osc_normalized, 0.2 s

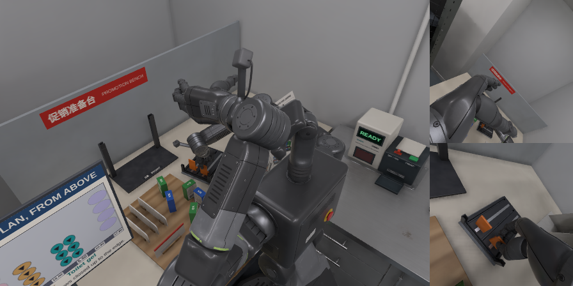R 523 -83 957, -9 15 -98, 50 -85 -18, 0, tips 18 48 121, 23 65 125, 5 60 125, -10 43 56, -22 42 51. L 142 180 1667, 64 -75 -18, -74 -66 11, 96, tips 15 12 123, 21 -106 124, 4 -106 125, -13 -107 122, -28 -104 102. Base. Camera -298 574 1999, 56 -51 -65, -71 -70 -6

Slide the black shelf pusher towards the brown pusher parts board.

[-0.002, 0.002, 0.001, 0.000, 0.000, 0.000, 1.00, 0.000, 0.000, 0.000, 0.000, 0.000, 0.000, 0.000, 0.000, 0.000, 0.000, 0.000, 0.000, 0.000, 0.000, 0.000, -0.002, 0.003, 0.000, 0.000, 0.000, 0.000, -1.00, 0.000, 0.000, 0.000, 0.000, 0.000, 0.000, 0.000, 0.000, 0.000, 0.000, 0.000, 0.000, 0.000, 0.000, 0.000, 0.000, 0.000, 0.000]
